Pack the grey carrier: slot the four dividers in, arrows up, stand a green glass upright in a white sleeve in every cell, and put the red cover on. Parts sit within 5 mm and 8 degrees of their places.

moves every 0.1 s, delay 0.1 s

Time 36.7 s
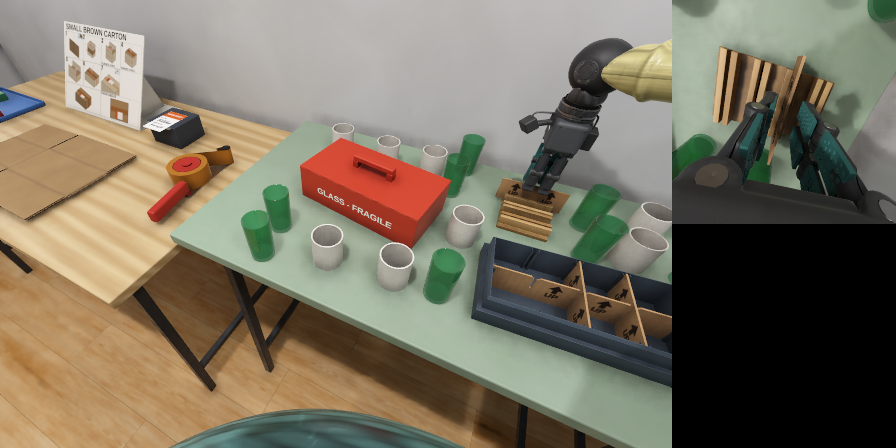C545 R611607394500600500546500589025e659526286

R500506500e501504501
hold
hold
R500500500
hold
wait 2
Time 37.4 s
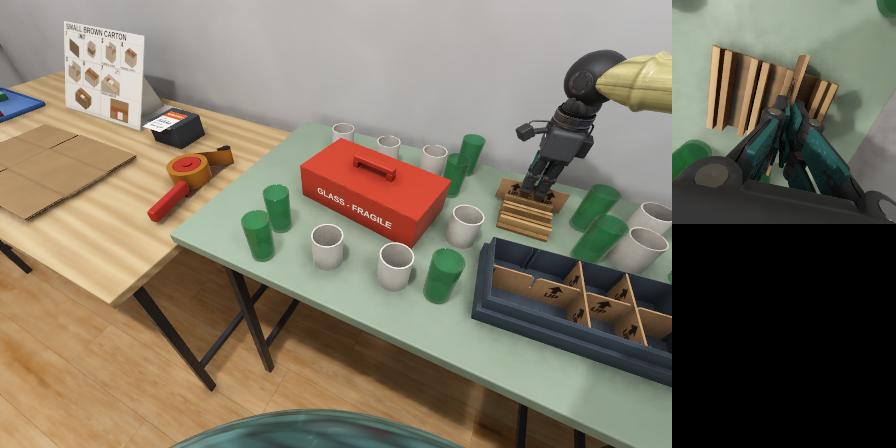C545 R612608394500600500546500589002e659527286

R499483500
R499467498500501500500
R496461492500507500500e498484490
R492467486500514499500e500485487
R491477480500517500500
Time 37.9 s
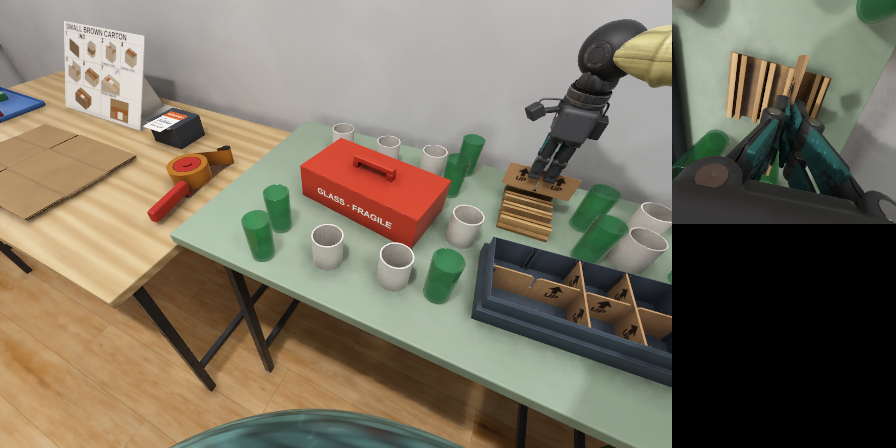C545 R610594391500600501556499583002e658521282

R489486475499517500500
R489491473499518500500
R488494473499518500500e504492483
R488494473500518500500e504494483
R488494473500518500500e504493482
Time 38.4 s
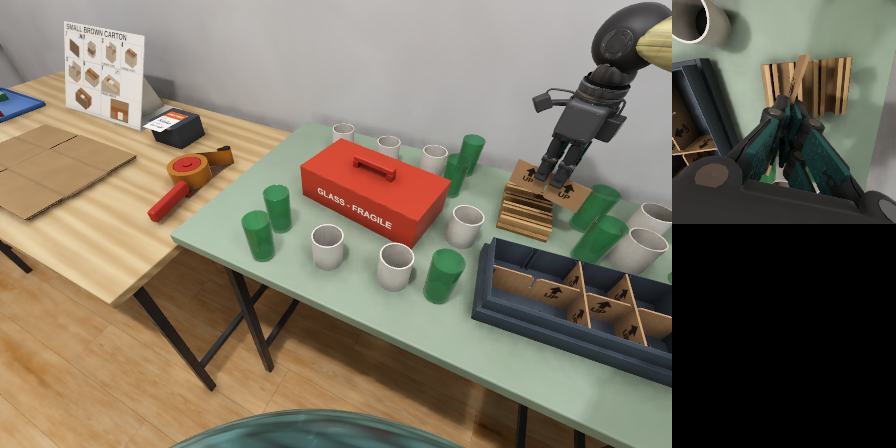C545 R604589377501600501580499560002e660515272

R488494473499518501500e503492483
R488494474499518501500e502492484
R488494474499518500500e502493483
R488494473500518500500
R488494473500518500500
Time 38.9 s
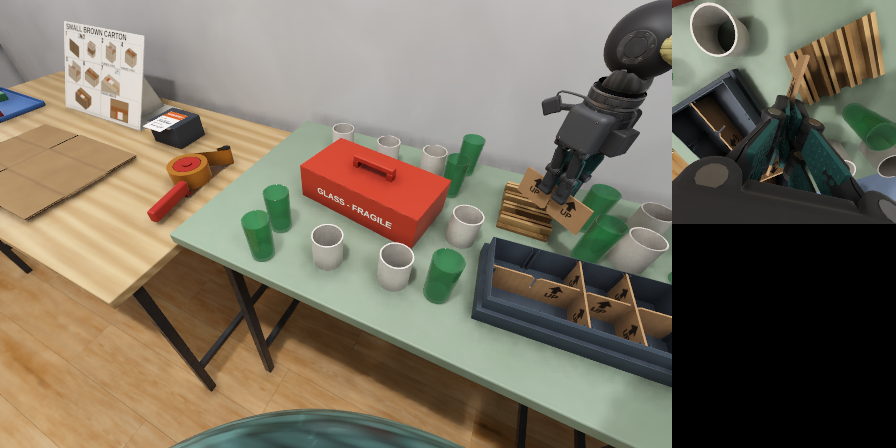C545 R598586362500600500596500529002e661511262

R488494473499518500500
R488494473499518500500e501493484
R488495473499518500500e502495484
R488495473500518500500
R488495474500518500500
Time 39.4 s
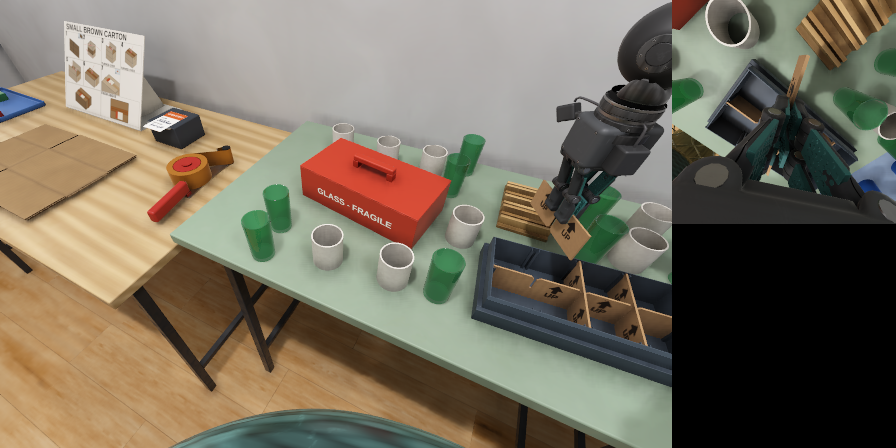C545 R591583347501600500600499495002e662506252

R488500474499518500500
R489507474499518501500e502498487
R491515478500516501500e503502491
R493520484500514500500e502502496
R495520491499509500500
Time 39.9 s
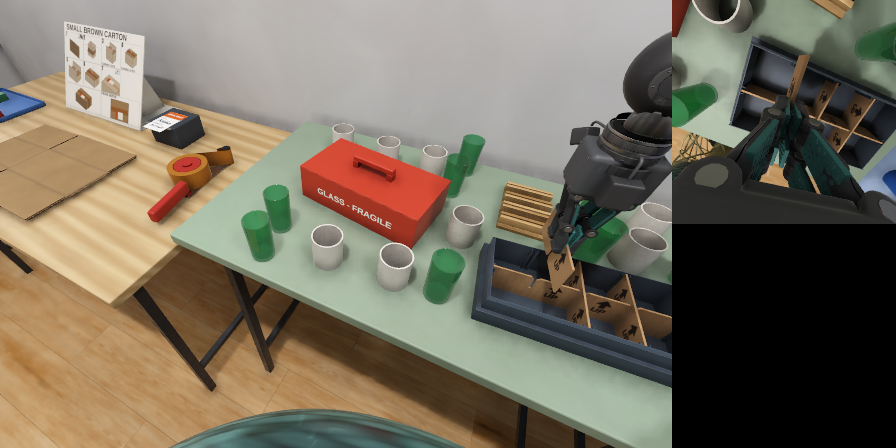C544 R586588335500600500593500464002e662505246

R497516496499504500500
R499509499
hold
hold
hold
R500502499503500499500
